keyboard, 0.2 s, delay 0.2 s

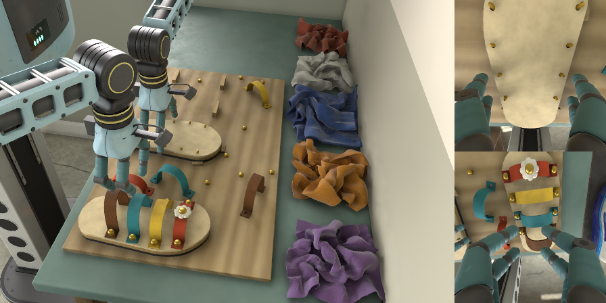R -158 526 481, 0 100 0, -25 0 -97, 30, tips 19 -23 131, 19 23 131, -19 24 131, -19 -24 131. L -136 618 721, 2 100 0, -15 1 -99, 112, tips 19 66 131, 19 -66 131, -19 -66 131, -19 65 131. Base. Camera 663, 3 69 72, 100 -4 0

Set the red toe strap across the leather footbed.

L> r12 w1
